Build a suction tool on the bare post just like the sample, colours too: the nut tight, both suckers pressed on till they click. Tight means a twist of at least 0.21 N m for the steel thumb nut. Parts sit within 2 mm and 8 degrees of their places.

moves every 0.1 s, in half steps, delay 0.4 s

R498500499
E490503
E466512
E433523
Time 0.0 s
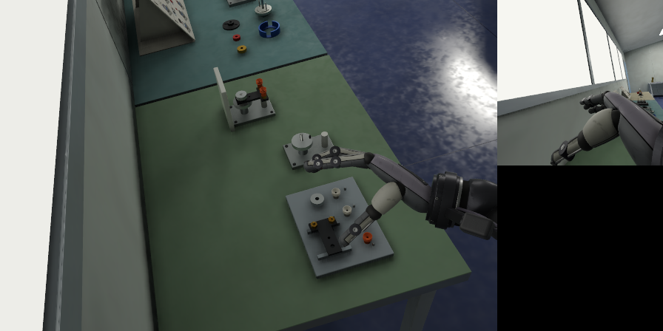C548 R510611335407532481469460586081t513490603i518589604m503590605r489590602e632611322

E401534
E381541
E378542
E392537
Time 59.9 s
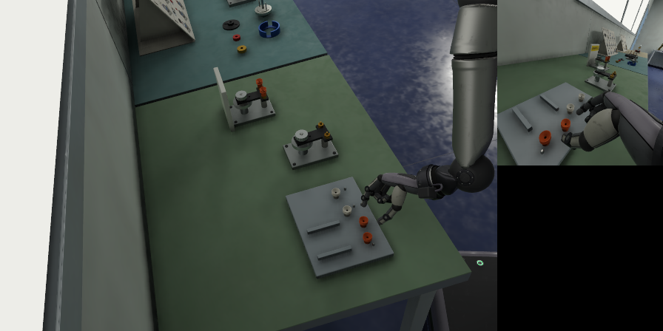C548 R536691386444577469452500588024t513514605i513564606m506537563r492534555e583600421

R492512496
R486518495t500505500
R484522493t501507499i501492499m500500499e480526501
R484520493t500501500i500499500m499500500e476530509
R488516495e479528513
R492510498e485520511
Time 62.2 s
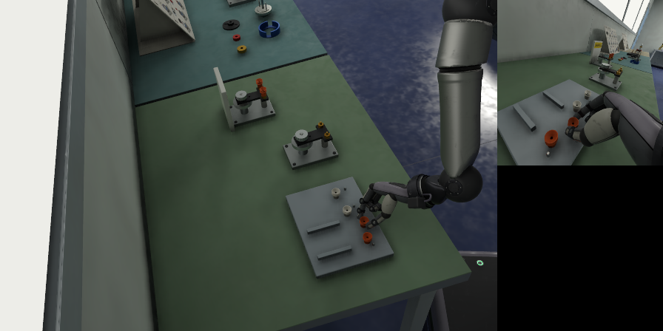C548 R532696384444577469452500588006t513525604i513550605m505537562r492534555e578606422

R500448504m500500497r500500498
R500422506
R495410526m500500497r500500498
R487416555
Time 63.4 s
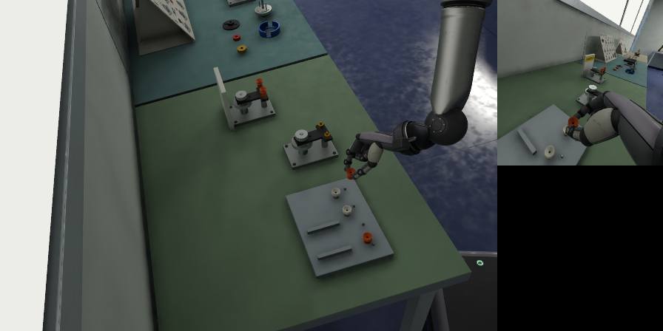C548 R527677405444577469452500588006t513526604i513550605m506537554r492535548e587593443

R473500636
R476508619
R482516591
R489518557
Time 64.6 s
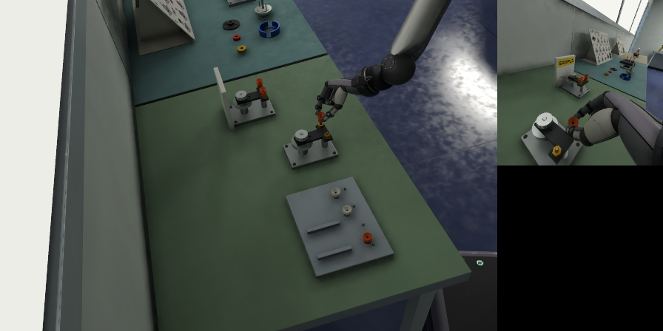C548 R518680449444577469452500588006t513526604i513550605m506538553r492536547e600598474

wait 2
R500500498
R500502500
R498504500
R498508502
R498510502
R500512500
R502510498
hold
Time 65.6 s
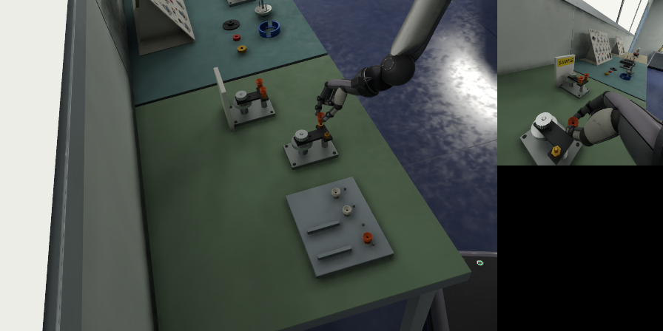C548 R518680449444577469452500588006t513526604i513550605m506538553r492536547e599598474

hold
R500500498
hold
hold
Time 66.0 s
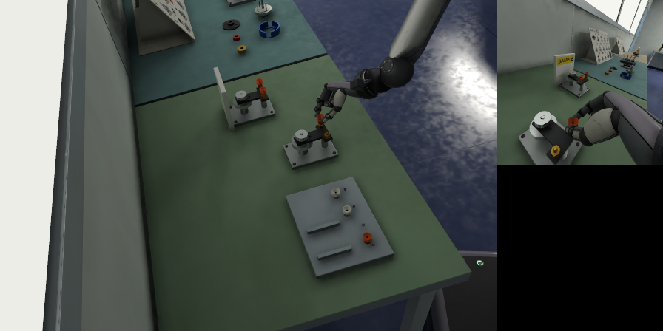C548 R518682450444577469452500588006t514525604i513550605m506538553r492536547e598600475

hold
R502498494
R502498492
Rt499511497r500501499
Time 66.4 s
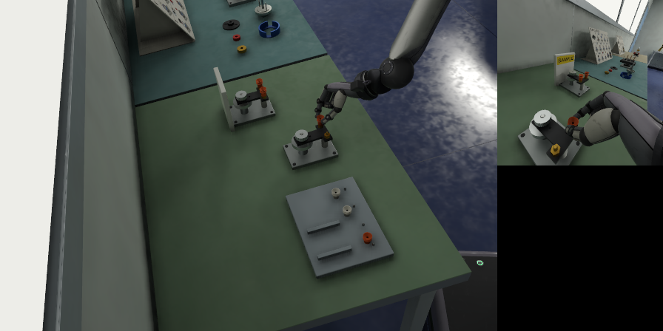C548 R518683450444577469452500588006t514526604i513550605m506538553r492536547e598600475

hold
hold
R500500498
R500500500
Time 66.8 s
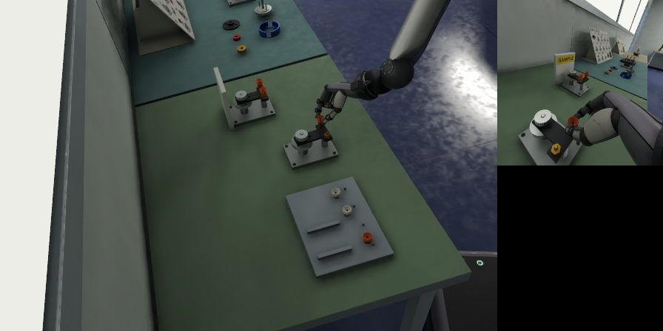C548 R518683449444577469452500588006t514526604i513550605m506538553r492536547e598600474

hold
hold
Rt501505499i501494499
Rt500501500i500500501
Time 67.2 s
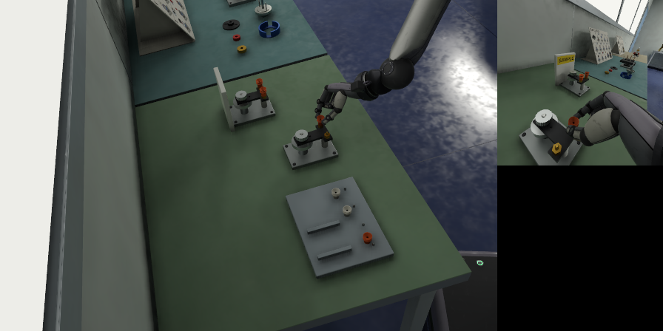C548 R518683449444577469452500588006t513526604i513551605m506538553r492537546e598600474

Rt500499500i500501500
Rt500497500i500502499
Rt500496500i500503499
Rt500496500i500504500
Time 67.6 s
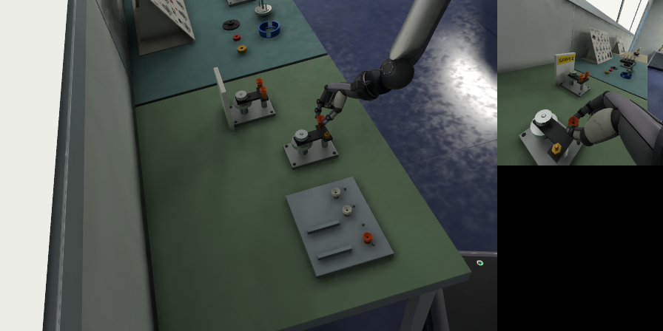C548 R518683449444577469452500588006t513526604i513551606m506538553r492537546e598600474

Rt500498500i500505500m500499502r500499502
Rm500500505r500499504
Rm500500505r500499504
Rm500500505r500499505
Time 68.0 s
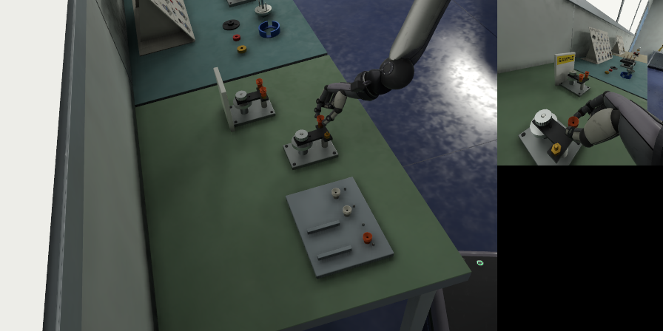C548 R518683449444577469452500588010t513523604i513553605m506538553r492537546e598600474

R500492498m499499504r500499504
R502484498i499500500m499499504r500499504
R502476496
R502476496
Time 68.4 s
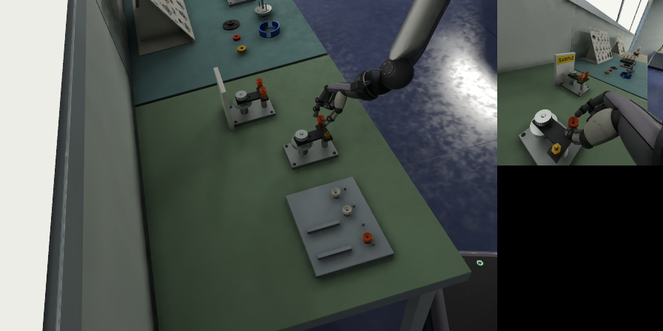C548 R518683449444577469452500588014t513521604i513558605m506538557r492535550e598600474

R504478492
R509484484
R513490477
R513496475
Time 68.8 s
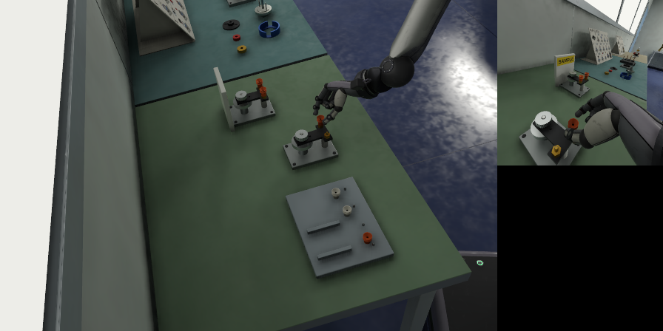C548 R518681449444577469452500588014t513521604i513559605m505536562r492534555e599599474

R511502479
R507510486
R504514494
R502518496
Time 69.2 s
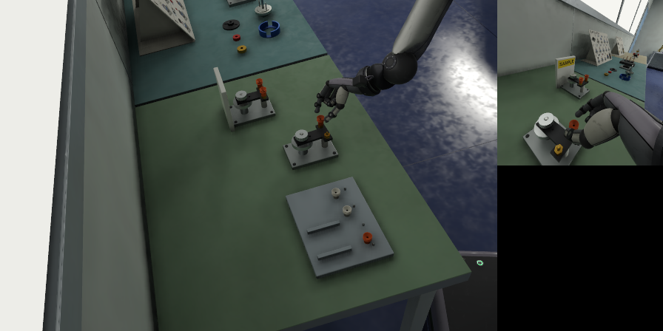C548 R519678448444577469452500588014t513521604i513559605m505536562r492534555e600597473

R500520498
R502524498
R500526498
R500526498
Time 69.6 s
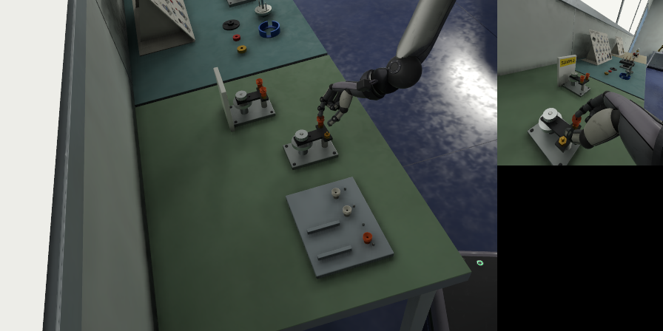C548 R520679445444577469452500588014t513521604i513559605m505536562r492534555e599597472

R500526496
hold
hold
hold
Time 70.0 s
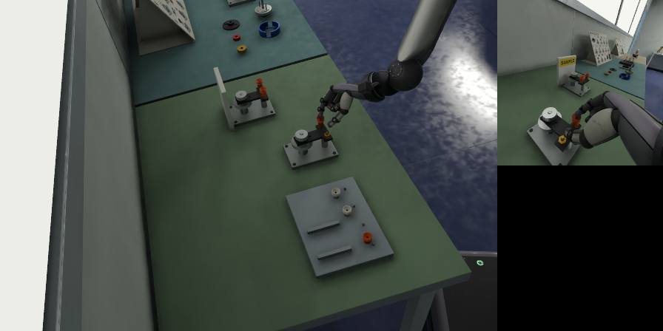C548 R520680446442576470452498588014t513521604i514558605m505536562r492534555e598598472

R498510496t500499500i497501501
R498496490i497502501
R498478462
R500464428t500499500i497501500e494474458
R509468393498502498500
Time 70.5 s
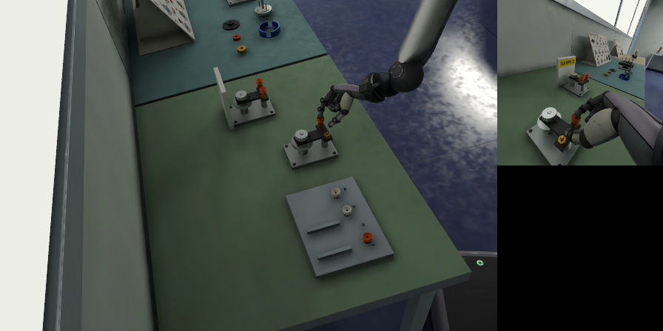C548 R520680446441575470453498588014t513521604i514558605m505536562r492534555e598598473

R524482371500506498500i500499499
R537502362500508500500
R545516360500510500500i501499500
R549522359500510500500
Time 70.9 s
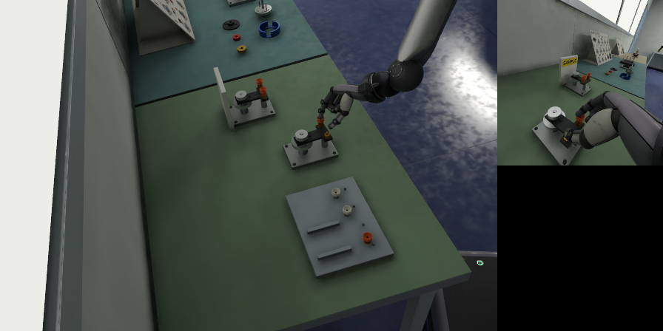C548 R520678441443576469452500588016t513520604i512560606m505536562r492534555e598596469

R549524359500512500500
R549524357500512500500
R551524357500512500500
R551524359500510498500
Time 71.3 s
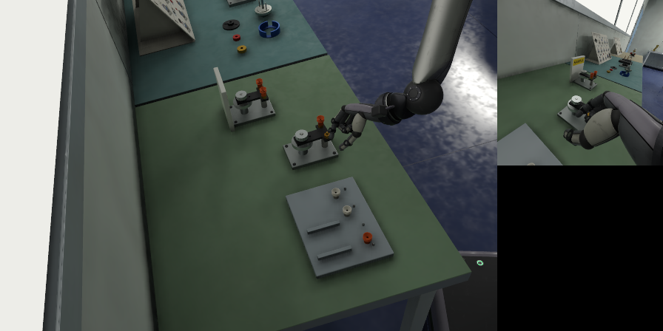C548 R524677421442577472456500590016t513520604i512559605m505536562r492534555e592593455

R549526363500510498500
R532536384500508500500e477552401
R516546411498506500500e467566432
R499546446498504500500e464566464
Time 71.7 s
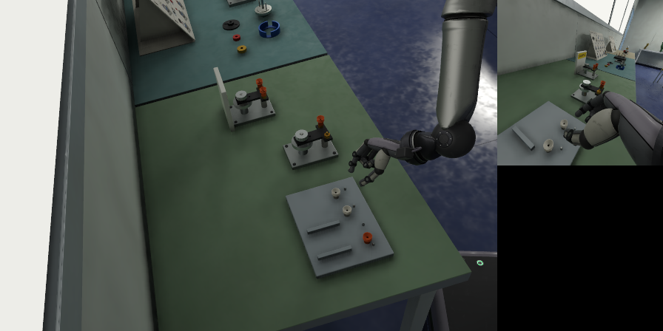C548 R532680398440577476462500593016t513520604i513559606m505536562r492534555e585595435

R493536472e469554488
R493524488e478538501
R496512496e484526507
Re490516506
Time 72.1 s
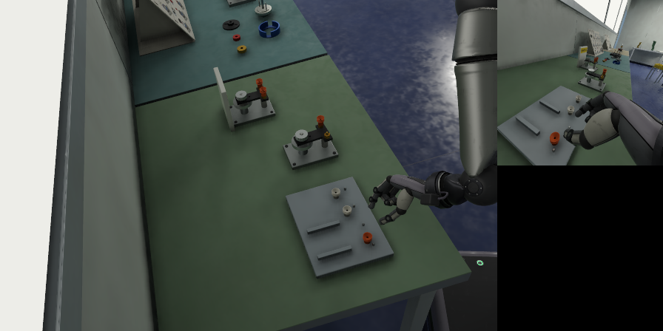C548 R538686379439577479467500594016t513520604i513559606m505536562r492534555e581603419

hold
hold
hold
R492510496e488518505
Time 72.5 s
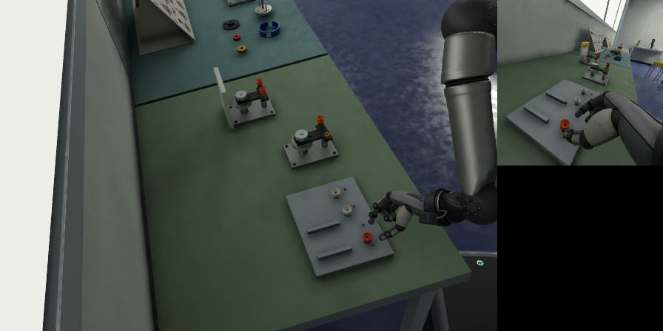C548 R537691375439577479468500595016t513520604i513559606m505536562r492534555e576610417

R484520495e480534507
R478526495e480540505
R480524495
R486518497
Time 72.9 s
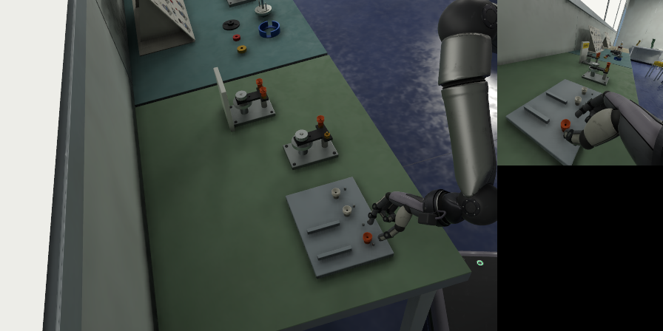C548 R536691375439577479468500595016t513520604i513559606m505536562r492534555e576611418

hold
hold
hold
hold
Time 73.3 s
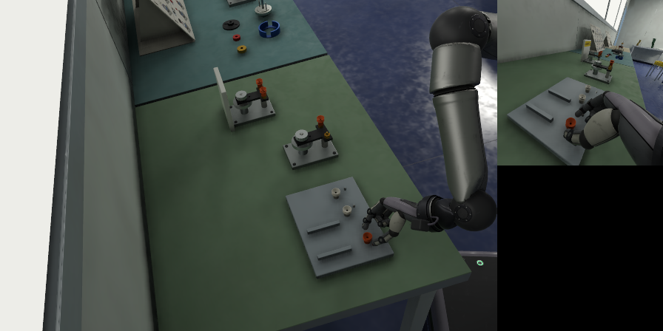C548 R533694375439577479468500595016t513520604i513559606m505536562r492534555e573616419

Rt500504500i500495500
hold
Rt500504500i500494500
Rt500504500i500494500
Rt500504500i500494500
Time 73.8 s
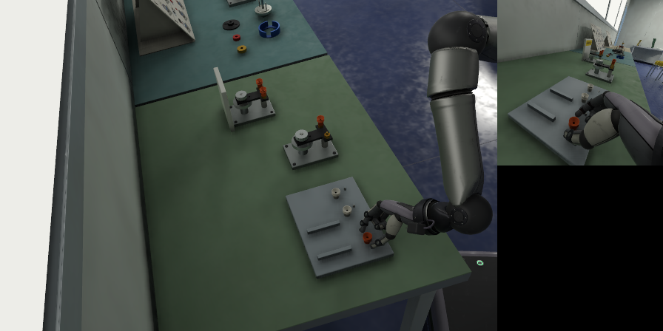C548 R532696374439577479468500595016t513520604i513559606m505536562r492534555e573618418

Rt500504500i501493500
Rt500502499i501495498
Rt500507498i501492497m500500498r500500499
Rt501512496i502489495m501500497r500500497
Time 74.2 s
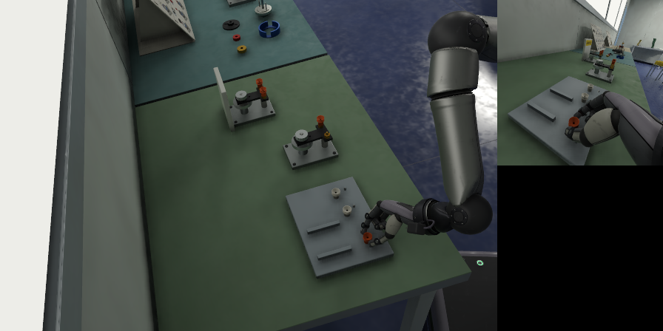C548 R532696374439577479468500595008t513524604i513553606m505536562r492534555e573618418

hold
R500496500t501513496m500500497
R500482500t501512497i501489497m500500497r500500498
R500462502t501511497r500500498
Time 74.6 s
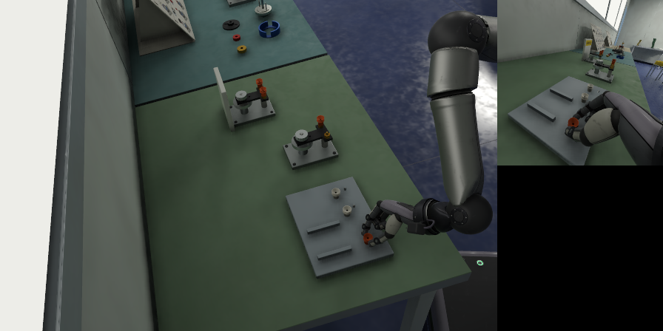C548 R532696374439577479468500595006t513524604i513550606m505537562r492534555e573618418

R500434506i501489496m500500497r500500498
R499414514
R492412542500498500500m500500498r500500498
R488426575500494500500
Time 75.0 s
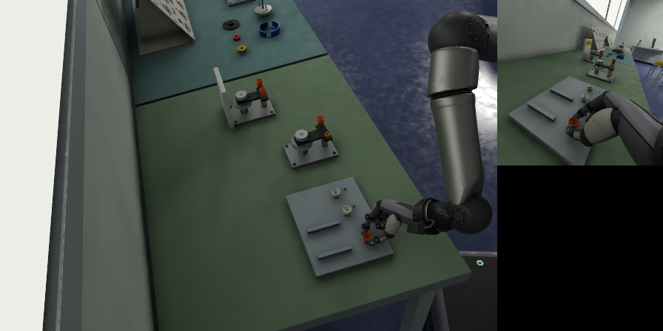C548 R532695374439577479468500595004t513526604i514550605m505537558r492534552e573617419

R481452609500492500500m500501498r500501498
R478472629500490500500
R475486641500490500500
R475492645502488500500
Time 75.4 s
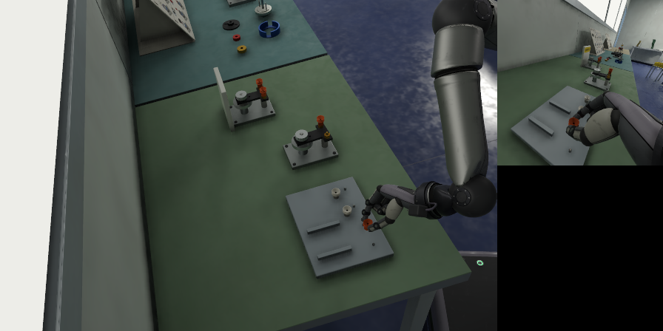C548 R532684377439577479468500595004t513526604i513549605m505537555r492534550e575610424

R475494645502488500500r500501499
R477494645502488500500
R477496645500490500500
R477498643500490500500
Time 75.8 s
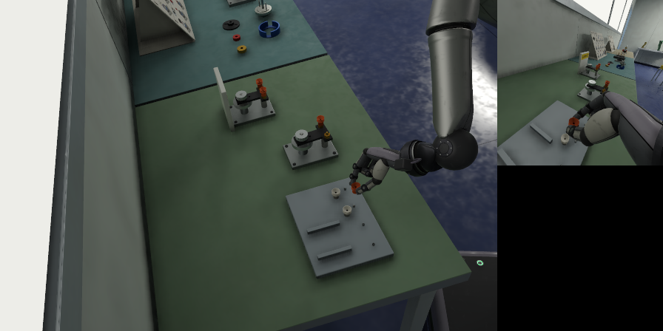C548 R528677396441577476463501593005t513526604i513549605m506538553r492535548e579603443

R478504629500490500500
R483512609500492500500e554530587
R490518573
R494518540
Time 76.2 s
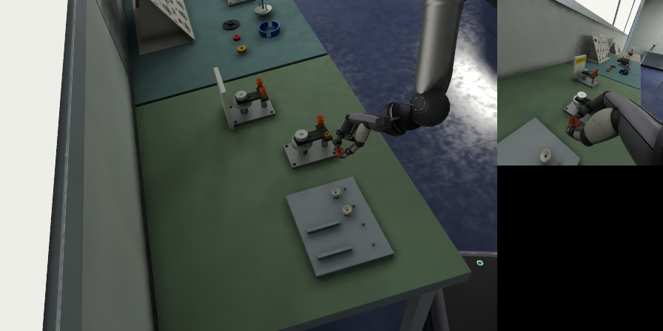C548 R524677419442577472457500590005t513526604i513549605m506538553r492536547e588602464

R497514516
hold
R500504502
hold
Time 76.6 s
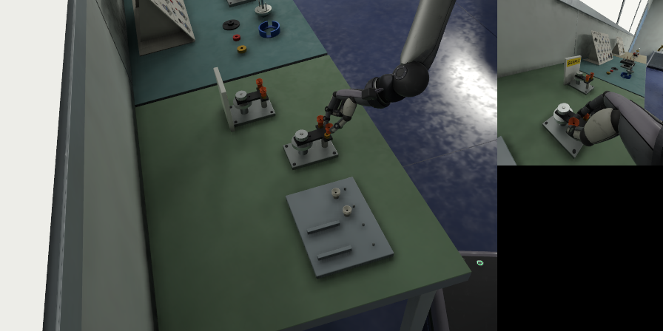C548 R521678438444577469452500588005t513526604i513549605m506538553r492536547e597606479

hold
hold
hold
hold
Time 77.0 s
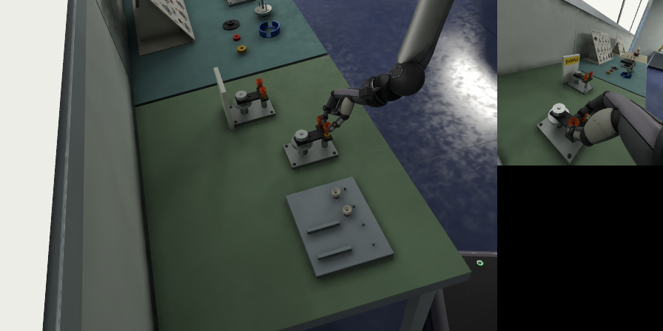C548 R520680440444577469452500588005t513526604i513550605m506538553r492536547e597607481

hold
R502500496
R500502498
R498506500
R496510502
R498512500t503511497
R500512498
R502510498
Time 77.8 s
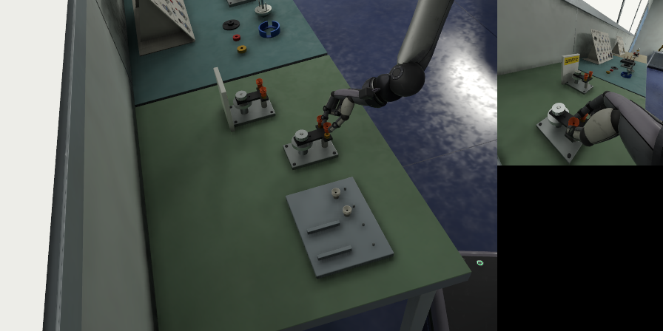C548 R520680440444577469452500588006t512526604i513550605m506538553r492536547e597607481

R500506498
Rt500511497
hold
hold
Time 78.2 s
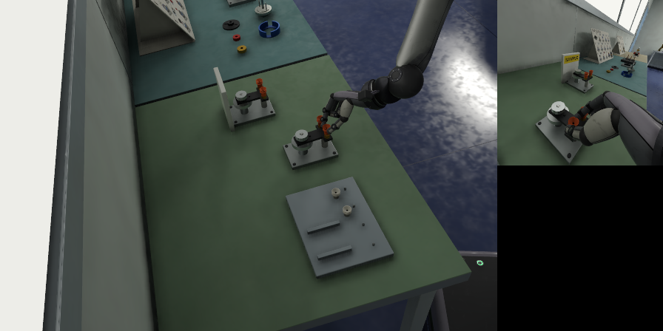C548 R520682441444577469452500588006t515526604i513550605m506538553r492536547e596608481

R500500498
hold
R502500496
R502500494
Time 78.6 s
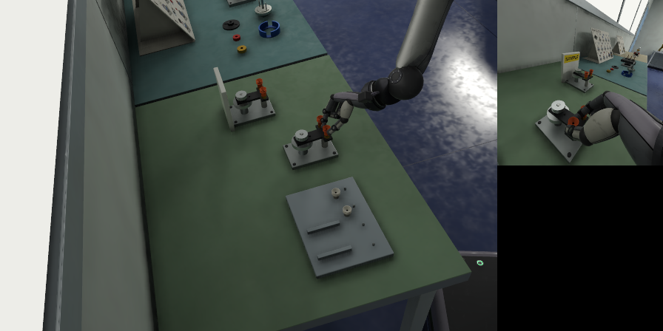C548 R520683441444577469452500588006t515525604i513550605m506538553r492536547e596609481

R502500492t499512496
hold
R500500496
R500500498
hold
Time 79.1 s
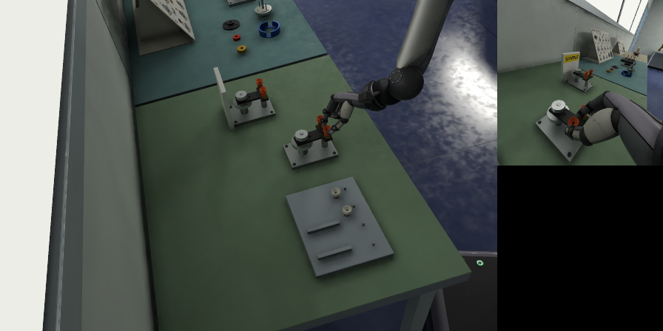C548 R520683440444577469452500588006t514525604i513550605m506538553r492536547e596609481

hold
Rt500507498i501492497
Rt500502500i500498500
Rt500499500i500501500
Rt500498500i500502500
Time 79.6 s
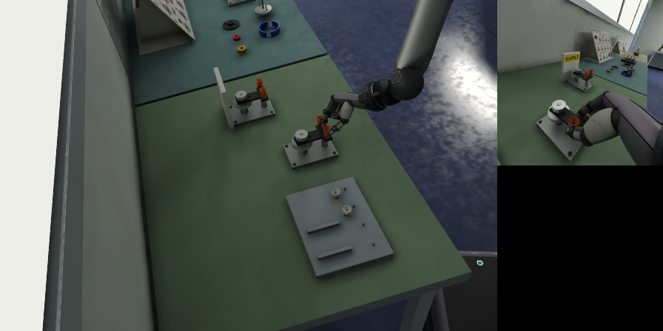C548 R520683440444577469452500588006t513526604i513551605m506538553r492536547e596609480

Rt500497500i500503500
Rt500496500i500506500m500500501r500500501
Rt500496500m500498503r500499504
Rt500498500m500498504r500498505
Rm500500505r500498506
Rm500500505
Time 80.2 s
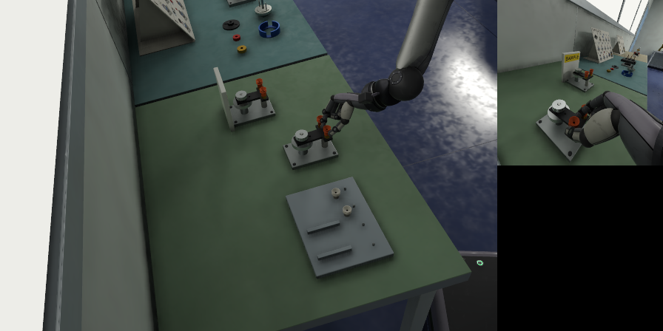C548 R520683440444577469452500588010t513523604i513554606m506538553r492536547e596609480

R500496500m500500502r500500503
R500488500m500500502r500500502
R500480498i499502499m500500502
R502474496i499501499
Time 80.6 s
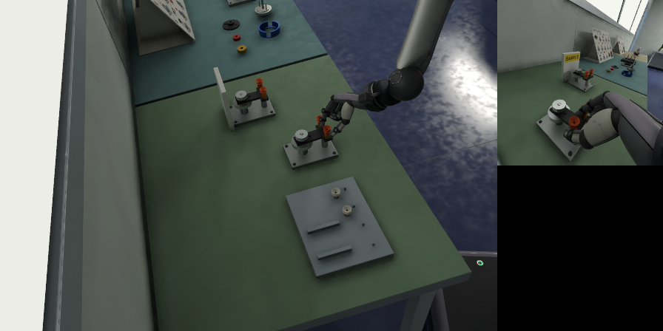C548 R520683440444577469452500588014t513520604i513557606m506536558r492534553e596609480

R504476492i499500500m500500502
R509482486i500499500
R513488481
R515496477
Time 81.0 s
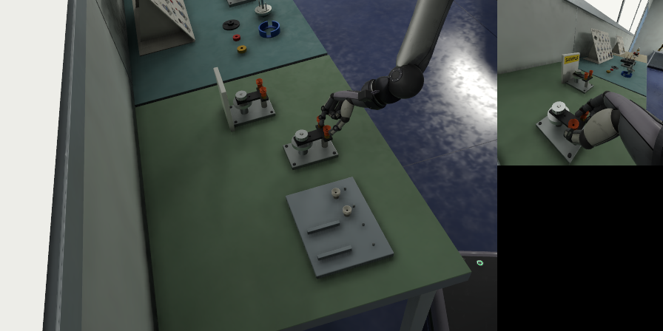C548 R520681440444577469452500588014t513520604i513559605m506536561r492534555e596608480

R513502479
R509508486
R506514492
R502518494
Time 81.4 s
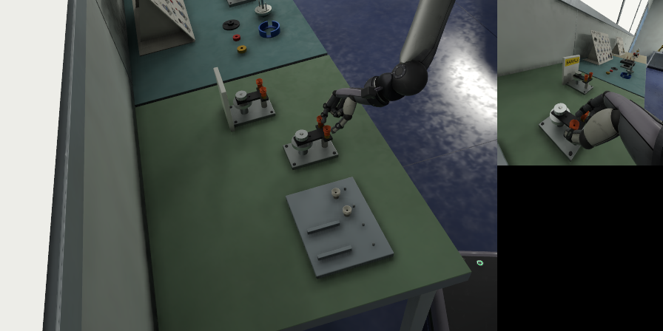C548 R521678438444577469452500588014t513520604i512558605m506536562r492534555e597606480

R502520496
R502524496
R500528496i499500501
R500528496
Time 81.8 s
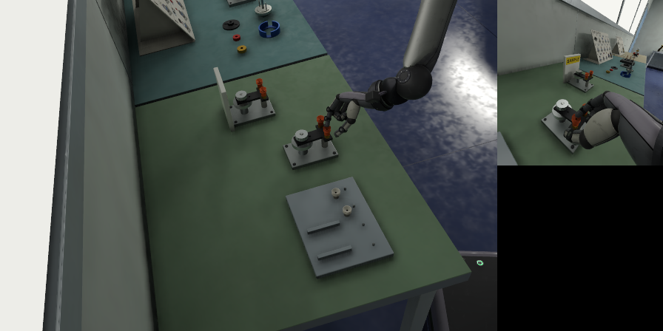C548 R523680437443577469452500588014t513520604i513558605m506536562r492534555e596606479

R498528496
R498528496498498494500
hold
Ri497500501
